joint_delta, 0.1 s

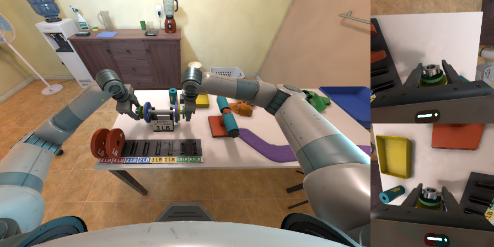R joints 77 20 -80 107 -117 95 172, 614 -20 84, 29 4 -96, -96 0 -29, 65. L joints 53 43 -45 117 -125 104 143, 622 259 86, 34 -3 -94, 94 0 34, 65. Torso joints 664. Base. Camera 132 0 578, 64 -1 -77, -1 -100 0

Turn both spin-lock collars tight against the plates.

R460493485463458468475499 L471487480456456449475499 B500500500
